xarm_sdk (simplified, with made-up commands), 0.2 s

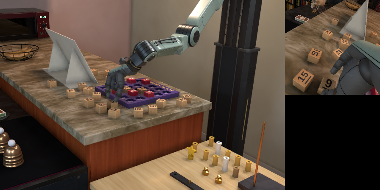R 804 59 58, 26 0 -96, 0 -100 0, 26, tips 20 25 149, 20 87 151, 8 53 90, -13 49 79. Base. Camera 1623 1278 585, -59 -73 -33, -78 62 4
arm.set_servo_cartesian([804.4, 58.6, 57.6, 179.9, -15.3, -0.2])
arm.set_gripper_position(193)
arm.move_thumb(19.7, 24.8, 149.0)
arm.move_index(19.6, 87.2, 150.6)
arm.move_middle(8.4, 52.8, 89.8)
arm.move_ring(-13.2, 48.7, 79.2)
base.move(0.0, 0.0, 0.0)

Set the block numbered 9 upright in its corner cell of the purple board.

arm.set_servo_cartesian([803.0, 58.7, 41.5, 180.3, -15.0, -0.8])
arm.set_gripper_position(127)
arm.move_thumb(19.7, 30.8, 149.0)
arm.move_index(20.6, 79.2, 150.6)
arm.move_middle(8.3, 53.1, 89.3)
arm.move_ring(-13.2, 48.7, 79.3)
base.move(0.1, 0.0, 0.0)
